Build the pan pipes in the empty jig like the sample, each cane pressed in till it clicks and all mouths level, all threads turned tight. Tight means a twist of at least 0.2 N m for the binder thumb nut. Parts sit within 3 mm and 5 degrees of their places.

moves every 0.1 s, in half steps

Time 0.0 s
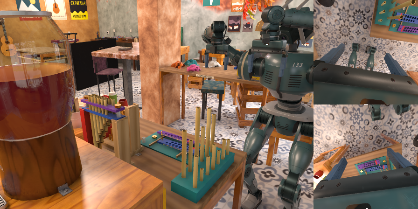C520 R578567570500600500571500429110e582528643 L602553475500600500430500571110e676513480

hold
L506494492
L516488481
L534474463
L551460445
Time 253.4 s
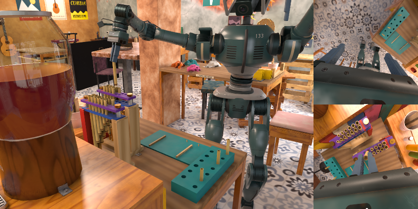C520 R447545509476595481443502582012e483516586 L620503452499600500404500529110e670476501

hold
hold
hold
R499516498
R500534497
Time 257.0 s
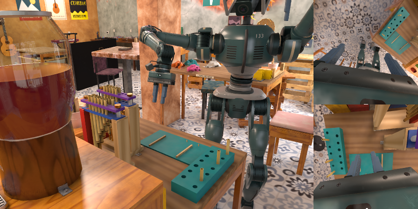C520 R500586484486595473412501548028e484519569 L620503452500600500404500529110e670476501

R600548471500476500500
R600546471499476498500
R602546474499474498500
R600546478500476500500e528508433
R601546480500476500500e533506432
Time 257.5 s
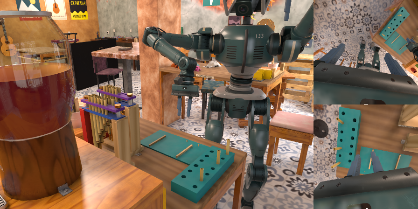C520 R527599477492595471404501528028e490521551 L620503452500600500404500529110e670476501

R603548483499474498500e541510429
R602548484499474498500
R601548487500476500500
R602548488500476500500
R600546492500476500500
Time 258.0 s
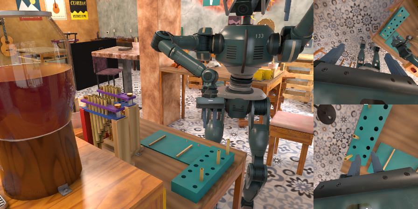C520 R554612473500595470400501505028e502526533 L620503452500600500404500529110e670476501

R598546496499474498500e558526444
R584540497499478498500
R558528498500484500500
R533514498
R513506501
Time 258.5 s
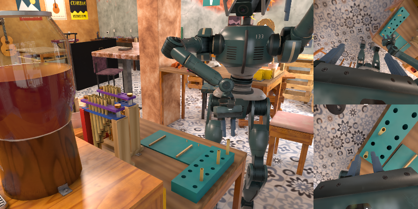C520 R573621473505595470401502489028e514532522 L620503452499600500404500529110e669477501

R503502500
hold
hold
R500510500500498500500
R498520501
R498524501
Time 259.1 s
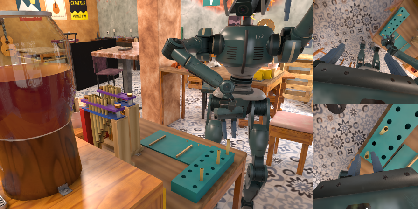C520 R574622473505595470401502488028e514533522 L620503452499600500404500529110e670477501

R500522500
R502514499
R500506500
hold
hold
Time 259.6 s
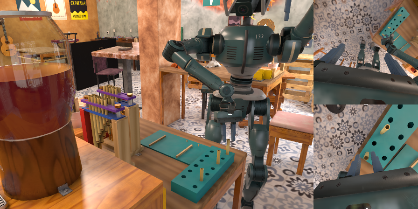C520 R573626473505595470401502488028e515536522 L620503452499600500404500529110e670477501

R500498500500500500496
hold
R500500500500500500496
hold
R500500500500500500496
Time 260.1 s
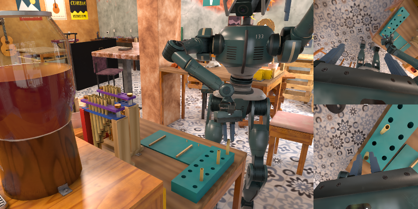C520 R573626473505595470401502488017e515535522 L620503452499600500404500529110e670477501

hold
R500500500500500500496
hold
R500500500499500498497
hold
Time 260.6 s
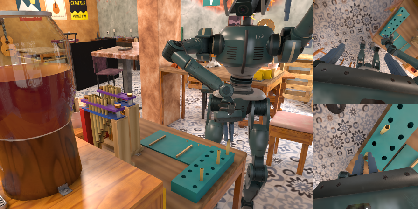C520 R573626473506595470401502488012e514536522 L620503452499600500404500529110e670477501

R500500500500500500497
hold
R500492500500500500497
R500476500
R499450498
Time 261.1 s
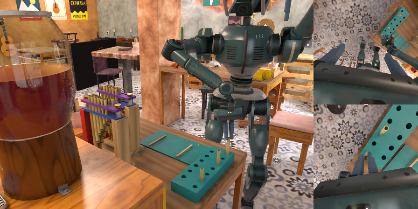C520 R573623473506595470401502488012e514534522 L620503452499600500404500529110e670477501

R496420501500502500500e487448512
R481402501500506500500e479436522
R458402500500512500500e468440535
R436414504503516500500e458452547
R422420504500518500500e452460556
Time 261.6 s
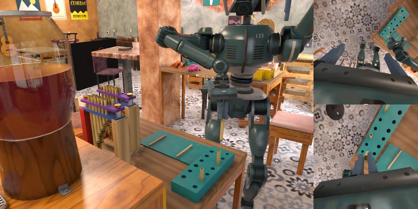C520 R563599473503595469400502497012e506520530 L620503452499600500404500529110e670476501

R414432510500522500500e453468561
R407438510500524500500e455474564
R403442512501524502500e456478569
R401448516501524502500e460486568
R400450518500526500500e464490567
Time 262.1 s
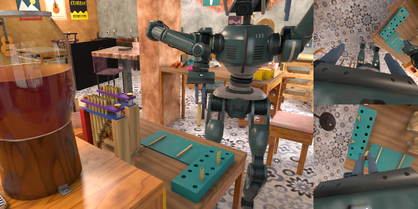C520 R541584476497595469401502516012e494514548 L620503452499600500404500529110e670476501

R399450520500526500500
R400450522500526500500
R401452524501524502500
R402452528501524502500
R403450530500524500500
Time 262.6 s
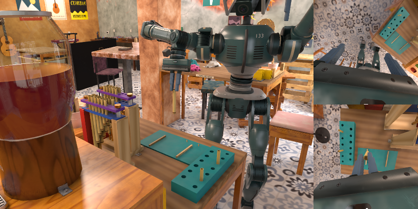C520 R511570483489595471408502540012e487514565 L620503452499600500404500529110e670476501

R403450532500524500500e488500555
R404452534501524502500
R403452537501526502500
R406452540500526500500
R407452542500524500500
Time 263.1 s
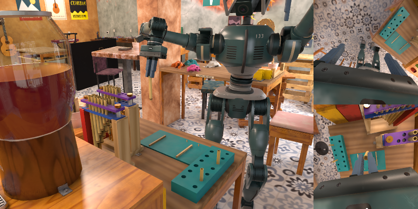C520 R486557492483595474420502560012e484516579 L620503452499600500404500529110e670477501

R408450543501524502500
R409452545501524502500
R410454547500524500500e499498523
R412460548500524500500e500498524
R416472550501524502500
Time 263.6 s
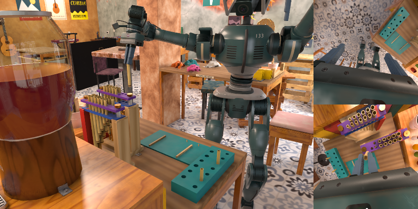C520 R462545505478595479435502576012e483517586 L620503452499600500404500529110e670476501

R436494541501520502500
R461514525501512502500
R483520510
R495512503500502500500
hold
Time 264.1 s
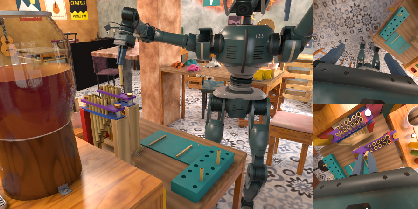C520 R454547510476595481441501581012e483519589 L620503452499600500404500529110e670476501

hold
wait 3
R500500497
hold
hold
hold
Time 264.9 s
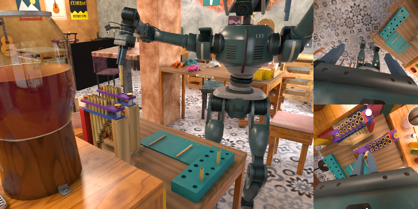C520 R455547509476595481441501581012e483519589 L620503452499600500404500529110e670476501

R500514500
R500530500
R500546503
R498554501
R500558500
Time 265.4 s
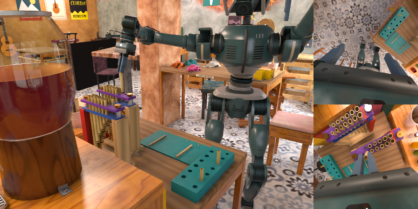C520 R455557509476595481441501581012e482522591 L620503452499600500404500529110e670476501

R500560500
R501564502
R500562500
R500554500
R500540500
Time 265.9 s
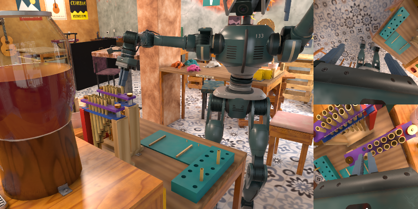C520 R455572509476595481441501581012e482527593 L620503452499600500404500529110e670476501

R500522500
hold
R500500500
hold
R500500500500500500516
hold
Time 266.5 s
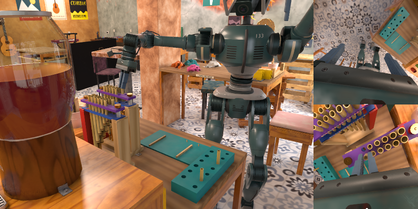C520 R455574509476595481441502581017e482528593 L620503452499600500404500529110e670476501

hold
hold
R500496500
R500482500
R504468495500498500500
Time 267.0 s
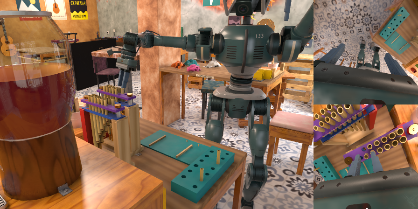C520 R455572509476595481441502581028e482527593 L620503452499600500404500529110e670476501

R520464480500492500500e501478484
R542472465500488500500
R563498448500482500500
R578526437500478500500
R581544435500476500500
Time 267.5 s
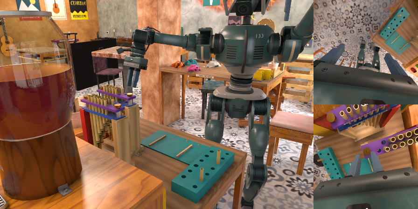C520 R469571497479595478430501571028e482522586 L620503452500600500404500529110e670476501

R582550439500476500500
R583552444500476500500e507488444
R584554442500478500500e510486441
R584554445499478498500e512492437
R586554448499476498500e514498436
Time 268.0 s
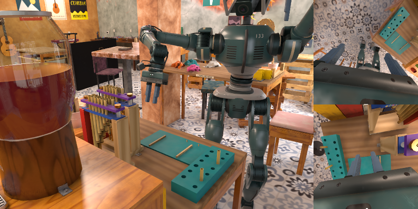C520 R489584484484595475418501557028e484519570 L620503452500600500404500529110e670477501

R586552448500476500500
R589552449500478500500
R590554453498478501500
R591554455497476500500
R592552457499476498500e535512428
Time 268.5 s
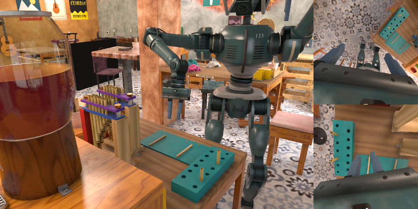C520 R516600470490595471407501536028e490522552 L620503452500600500404500529110e670476501

R590552458499478498500
R593552461500478500500
R594552463500478500500
R595552464500476500500
R594554467500476500500e553530440
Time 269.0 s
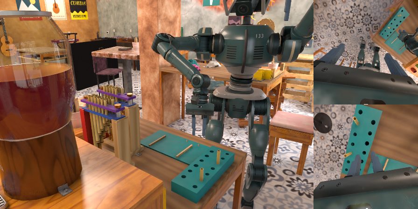C520 R541614460497595470401501516028e502528533 L620503452500600500404500529110e670476501

R594552470499478498500e557526445
R589550473497480500500 Le500500500
R566538482498484501500
R543522489500488500500
R521512495
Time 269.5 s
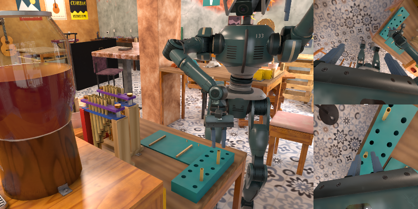C520 R559624455501595470400502501028e515534522 L620503452499600500404500529110e670476501

hold
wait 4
R498500501
hold
hold
hold
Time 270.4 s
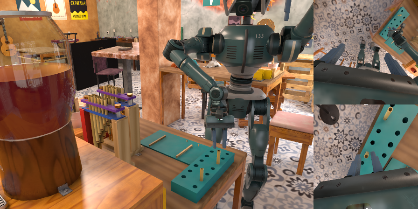C520 R559624455502595470400502501028e515535521 L620503452499600500404500529110e670476501

R500510500
R500520500
R500524500
R500520500
R500514500
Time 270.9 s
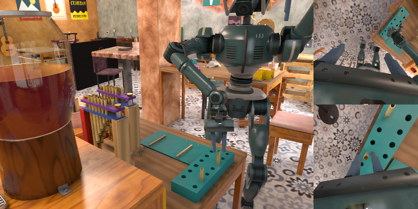C520 R559629455502595470400502501028e516537521 L620503452499600500404500529110e670476501

hold
hold
hold
R500500500500500500496
hold
R500500500500500500496
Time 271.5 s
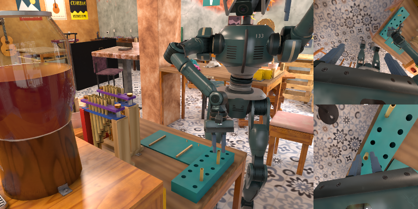C520 R559629455502595470400502501021e516538521 L620503452499600500404500529110e670476501

hold
R500500500500500500496
hold
R500500500500500500496
hold
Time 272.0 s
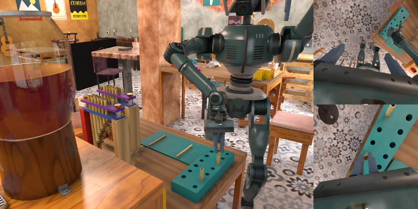C520 R559629455502595470400502501013e516538521 L620503452499600500404500529110e670476501

R500500500500500500496
hold
hold
hold
R500492500500500500497
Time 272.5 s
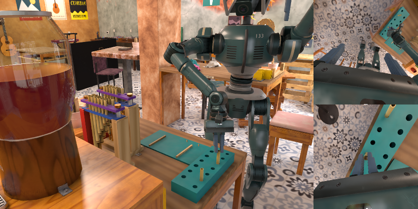C520 R559629455502595470400502501012e516538521 L620503452499600500404500529110e670476501

R500476500
R498450501
R496424501
R481406504500504500500
R458408510500510500500
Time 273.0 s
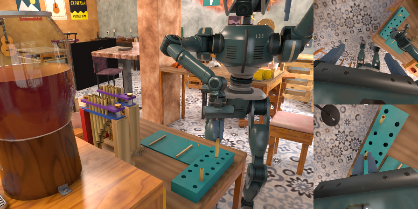C520 R556612455501595469400502503011e512529524 L620503452499600500404500529110e670476501

R437416515500516500500
R422424519500518500500
R416434523502520499500
R411440527502520499500e456466559
R409444528500520500500
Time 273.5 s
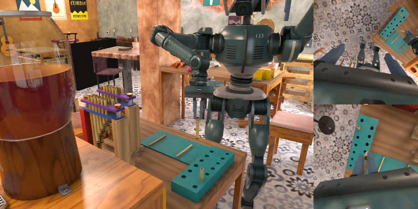C520 R537594460497595469402502518011e500519537 L620503452499600500404500529110e670476501

R409446531501522502500
R410446532501522502500
R411446534500522500500
R410444535500522500500
R412446538500520500500
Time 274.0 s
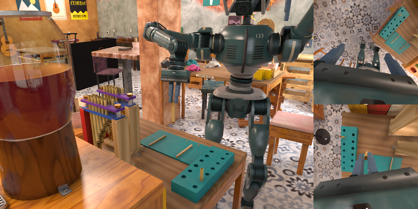C520 R510578470490595471408502539011e490515554 L620503452499600500404500529110e670476501

R412446538501520502500
R411446541501522502500e483490556
R414446542500522500500e487490551
R416446545500522500500
R416446548501522502500
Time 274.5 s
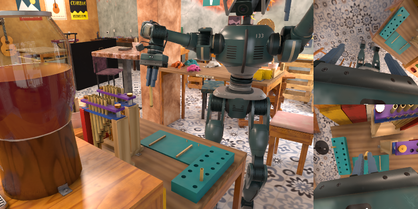C520 R487564481484595473417502556011e486514569 L620503452499600500404500529110e670476501

R416444548501522502500
R417444549500522500500
R420446552500520500500
R419448555500522500500
R419452555501522502500
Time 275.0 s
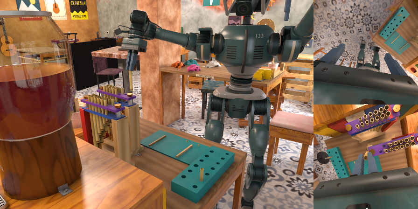C520 R467551494480595477428502569011e484515579 L620503452499600500404500529110e670476501

R422464556501522502500e499498526
R428484554500520500500e498504528
R447506543500516500500
R469524525
R487526509501504502500
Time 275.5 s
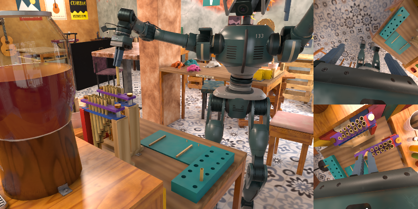C520 R451549505476595480440502580011e483517586 L620503452499600500404500529110e670476501

hold
hold
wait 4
R500502497
hold
hold
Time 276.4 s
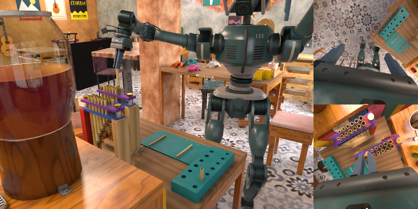C520 R451550505476595481440501580011e483518586 L620503452499600500404500529110e670476501

hold
R501512502502500499500
R501526502
R500542500
R500550500
R500554500
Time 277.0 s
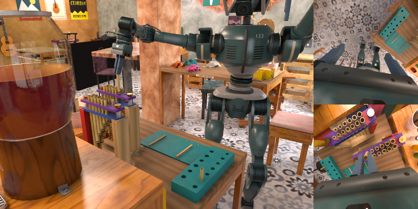C520 R451558505476595481440501580011e482520587 L620503452499600500404500529110e670476501

R500554500
R500554500
R500554500
R500546500
R500534500
